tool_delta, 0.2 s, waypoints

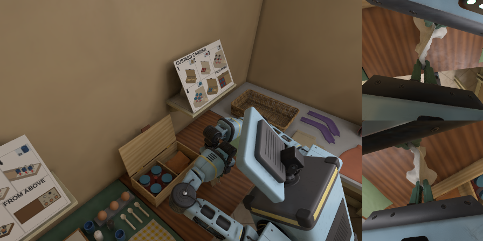R 158 985 799, 2 100 -4, -89 0 -46, 7. L 201 984 718, -4 100 8, 88 -1 47, 9. Base. Camera 1141, 0 65 76, 100 0 0

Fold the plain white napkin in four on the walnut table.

R496498492499500514498 L507491493500500514496 B500500500
